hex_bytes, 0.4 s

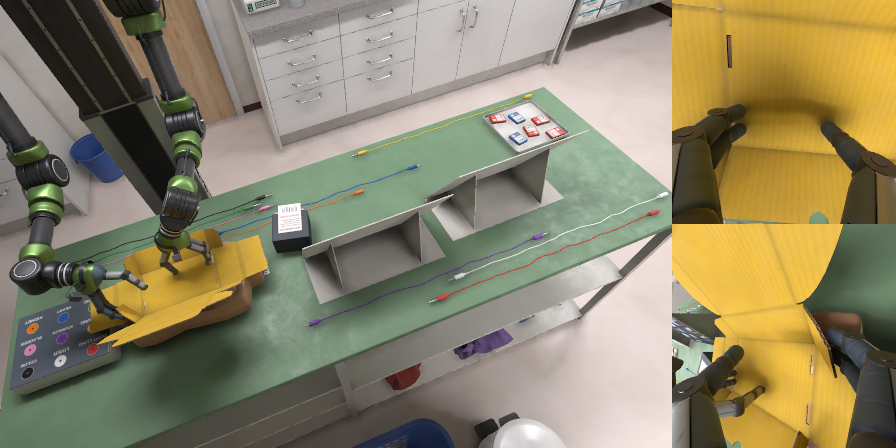R -641 912 449, 69 68 -23, -70 56 -45, 91, tips 0 -54 145, 12 53 147, -12 55 146. L -531 973 587, 6 99 -11, -94 2 -35, 82, tips 0 50 146, 12 -49 147, -12 -50 147. Base. Camera 1078, -8 81 59, 100 9 0

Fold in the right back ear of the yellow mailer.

7466309237AE60196A4B08008008008008008008007F280C80080080080080080052180080C805800800800800800800800800800
